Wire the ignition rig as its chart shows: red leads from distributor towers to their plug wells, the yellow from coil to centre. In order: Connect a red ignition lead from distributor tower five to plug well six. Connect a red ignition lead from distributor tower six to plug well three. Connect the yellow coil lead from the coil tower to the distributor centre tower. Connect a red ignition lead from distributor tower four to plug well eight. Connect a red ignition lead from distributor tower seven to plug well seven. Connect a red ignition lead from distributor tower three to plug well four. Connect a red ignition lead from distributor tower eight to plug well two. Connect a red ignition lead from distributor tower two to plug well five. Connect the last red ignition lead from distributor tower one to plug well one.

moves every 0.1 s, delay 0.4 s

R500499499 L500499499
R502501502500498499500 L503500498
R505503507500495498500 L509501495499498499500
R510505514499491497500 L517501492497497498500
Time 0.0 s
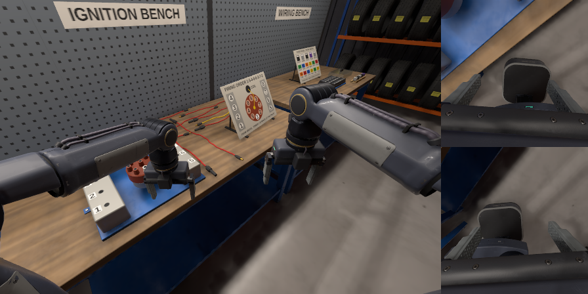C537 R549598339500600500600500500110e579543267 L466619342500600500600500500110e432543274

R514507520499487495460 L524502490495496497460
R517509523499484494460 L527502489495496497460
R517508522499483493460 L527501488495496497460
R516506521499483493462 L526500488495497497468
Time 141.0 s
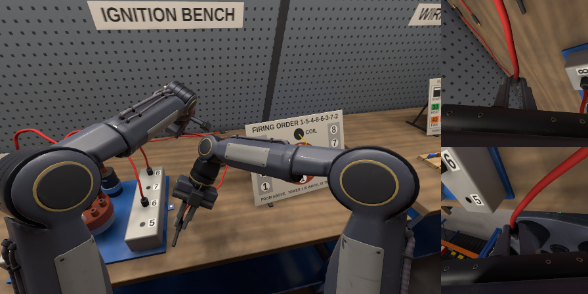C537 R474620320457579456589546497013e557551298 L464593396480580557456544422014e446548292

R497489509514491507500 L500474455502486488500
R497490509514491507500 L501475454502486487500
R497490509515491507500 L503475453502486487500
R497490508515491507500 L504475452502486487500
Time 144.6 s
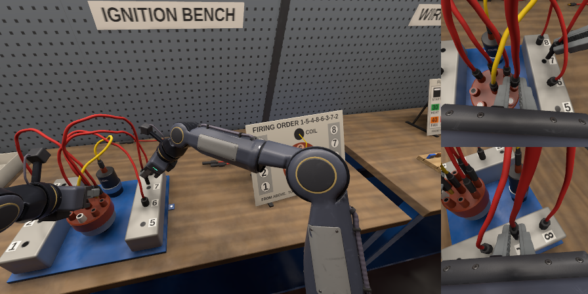C537 R439610358430571509513500599013e547562311 L416602332501571571600500499014e395573216

L501499499
hold
hold
hold
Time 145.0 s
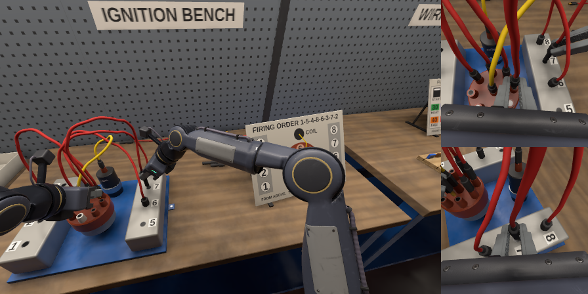C537 R438612358430571509513500599017e545563312 L416604333501571571600500499014e395572217

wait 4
R502500499 L501500499
R502501499 L502502499
R503502499 L502503499
R503502499 L502504499
R503502499 L502504499
R502503499 L502503499
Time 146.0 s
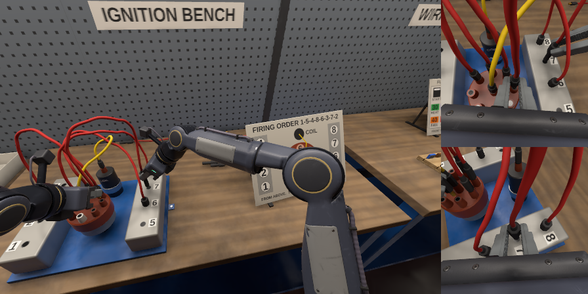C537 R438612358430571509513500599019e546563312 L416604333501571571600500499014e396572217

R501505499 L501502499
R501505499 L501502499
R501505499 L501503499
R502505499 L501503499
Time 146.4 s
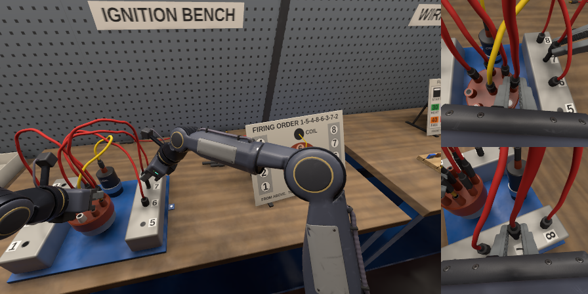C537 R439613358430571509513500599019e546563312 L416606333501571571600500499014e396572216

R502507499 L501503499
R502509499 L501503499
R502507499499500499500 L501504499
R502506499 L501505499
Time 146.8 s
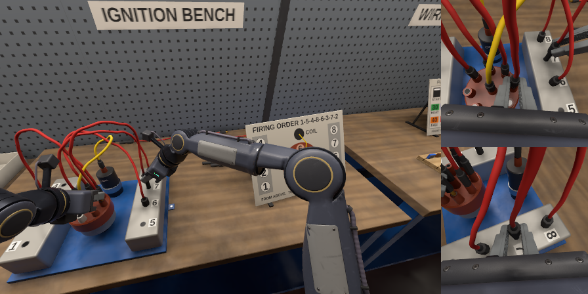C537 R439615358429570509513500599019e547563313 L417607333501571571600500499014e396572216

R502505499 L501505499
R502506499 L501504499
R502508499 L501505499
R502508499 L501506499
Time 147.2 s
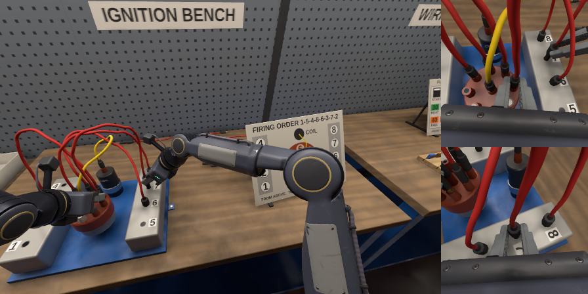C537 R439618358430570509513500599019e547564313 L417608333501570571600500499014e396572216

R502507499 L501507499
R502508499 L501509499e498501502
R502510499 L501510500
R502512499 L501509500
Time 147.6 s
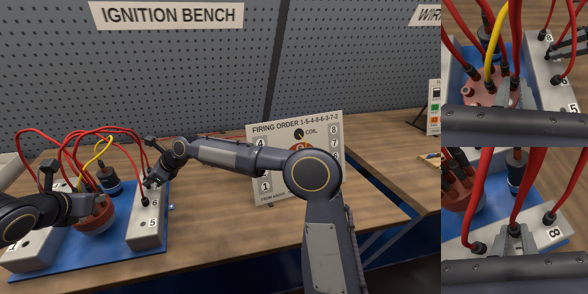C537 R439620358429570509513500599019e547565314 L416609333501570572600500499014e396572216

R502514499 L501508499
R502516499
R502516499
R502513499 L501509500
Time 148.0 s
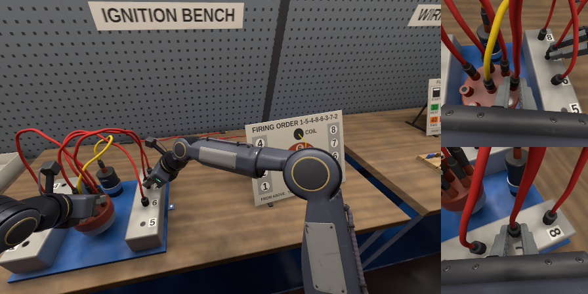C536 R438620359429569509513500599019e547565315 L416610333501569572600500499014e395572216

R502513499
R502513499
R502513499
hold
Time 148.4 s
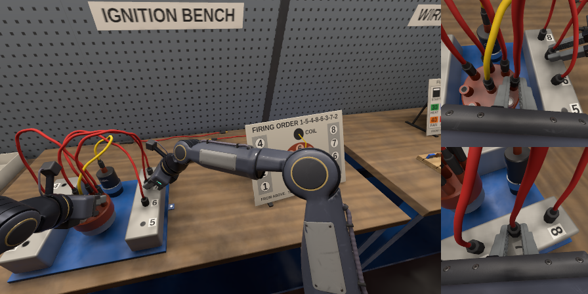C536 R438623359429569509513500599019e547566315 L416610333501569572600500499014e395573216

R502511499 L501508500
R502509499 L501506500
R502506499 L501505500
R502504499 L501503499
R502501499 L501501499
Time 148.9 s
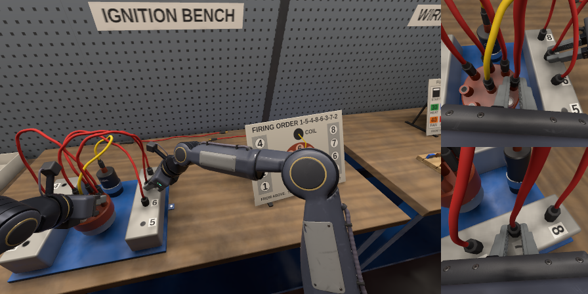C536 R438624359429569510513500599019e546566316 L416610334501569572600500499014e395573216

R502499499 L501499499
R502497499 L501498499
hold
hold
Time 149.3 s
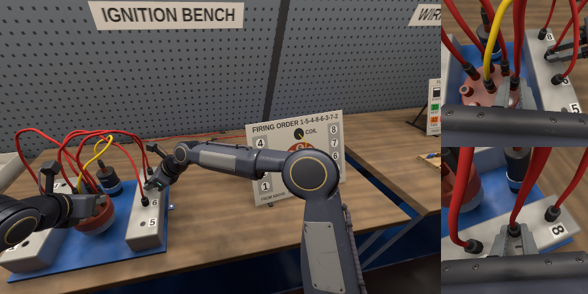C537 R439624358429570509513500599019e547566315 L416610333501570572600500499014e396572216

hold
R501499499500500500500
hold
hold
hold
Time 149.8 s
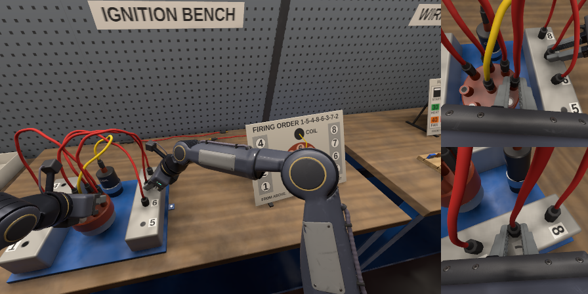C537 R439624358430571509513501599019e547566315 L417610333501571570600500499014e396572216

R501499499500500500510 L501498499501500500510
R501499499500500500509 L501498499501500500509
hold
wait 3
R502498499 L501499498
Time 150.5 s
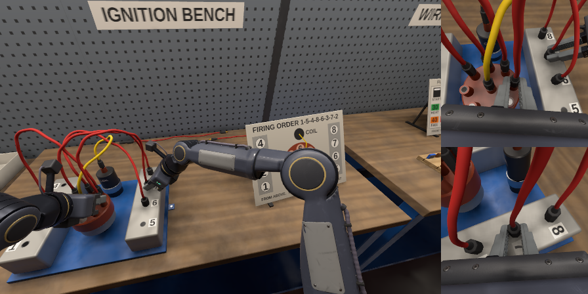C537 R439624358430571509513501599019e546566315 L417610333501570571600500499021e396572216

R506492498 L501494495
R511485498 L501487490
R517477497 L501478484
R521471497 L501472480
R523468496 L501469477e498512490
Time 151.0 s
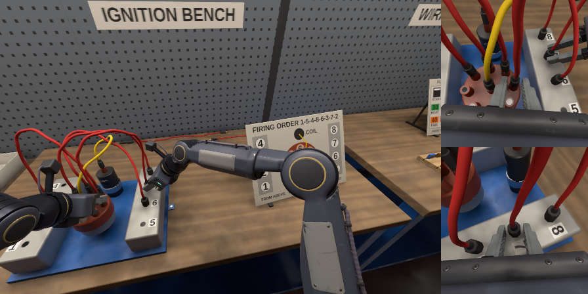C537 R439624358430571508513501599028e546566315 L417609333501570571600500499023e396572216

R522468496 L501468477e498511492
R523468496 L501468477e499508493
R523469496499502500500 L500470479e501505495
R522473496497506501500 L501478484
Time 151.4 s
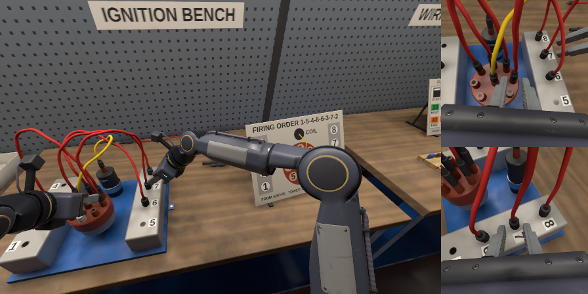C537 R446614358430571509513501599028e552562312 L416600326501570571600500499023e396576212

R521479496495509502500 L501486489
R521485496494513502500 L501493495
R522490495492515503500 L501497498
R525494493491516503500
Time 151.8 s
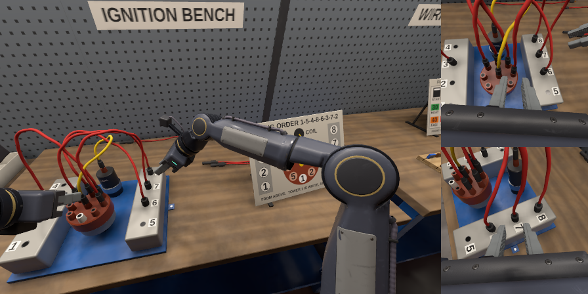C537 R455601356430571509515502599028e559557306 L416588318501570571600500499023e395579208

R529497493491517503518
R529498492492516503500
R531500492492516503500
R533501491491516503500
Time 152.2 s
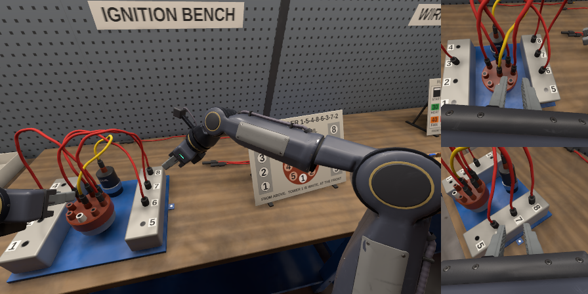C537 R464595355430569516533512593028e565552298 L416585316501570571600500499023e396579208

R534502491491517503500
R534503491491517503500
R533503491491516503500
R534503491491516503500
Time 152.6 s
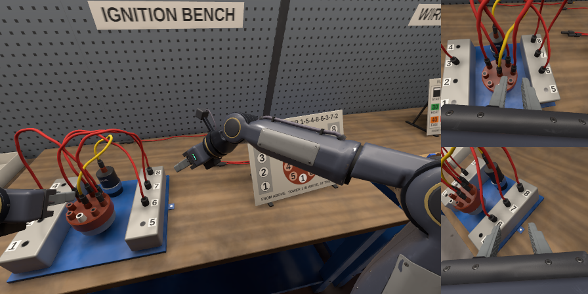C537 R476595352432569524553525581046e572547287 L416585316501570571600500499023e395579208

R534504492491516502500
R535504492491516502500
R534505493491516503500
R534505493491517503500
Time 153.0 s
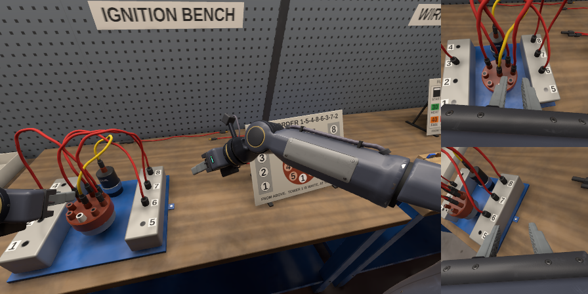C537 R490596349435569531569537562046e578544274 L416585316501570571600500499023e395579208

R533504493491516503500
R533504494491516502500
R533505495491516502500
R532505497491516503500
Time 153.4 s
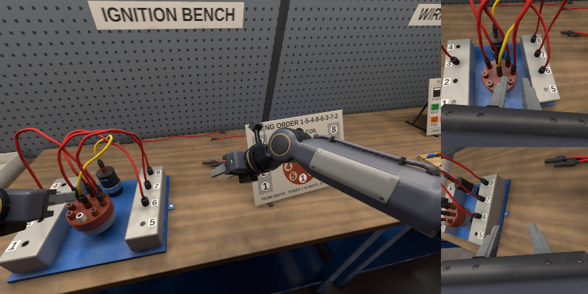C537 R504598346440571537580547538046e581543262 L416585316501570571600500499023e395579208

R532505497491516503500
R532505499491516503500
R531505499491516502500
R530505501491516502500
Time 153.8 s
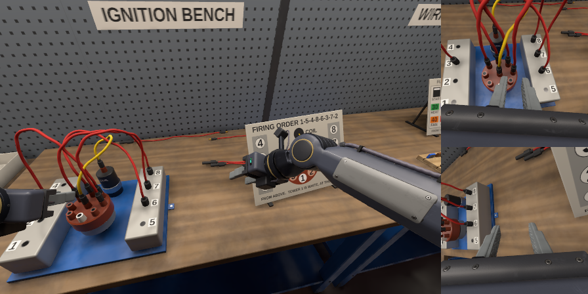C537 R517600344447574541584553512046e583543252 L416585316501570571600500499023e395579208

R528505501492516502500
R521505502494512502500
R514503501496508501500
R507501501
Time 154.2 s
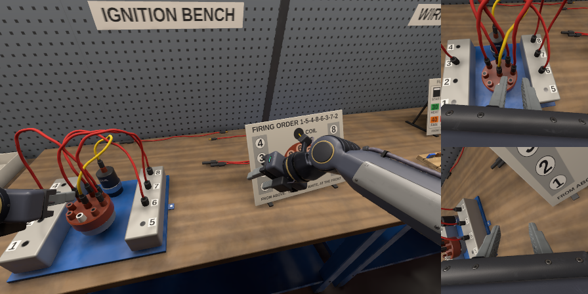C537 R530602343453577543581557486046e583543246 L416585316501570571600500499023e395579208

R503500500
R501500500500500500500
hold
hold
